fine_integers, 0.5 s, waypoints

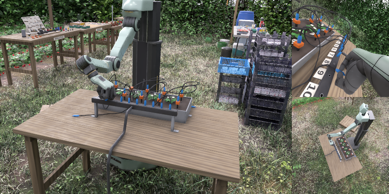R 661 310 902, -2 5 -100, -27 96 6, 0, tips 23 44 129, 25 66 131, 8 54 76, -13 52 68. Base. Camera 1645 1332 1507, -74 -55 -38, -61 79 3
66131,30982,90162,4296,-31019,-860,0,2346,4353,12871,2465,6609,13140,803,5365,7606,-1344,5185,6759,0,0,0

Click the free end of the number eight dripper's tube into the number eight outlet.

66509,31123,88988,4271,-31006,-860,0,2442,5547,12369,2764,5108,12136,803,5465,7506,-1342,5189,6752,7,0,2
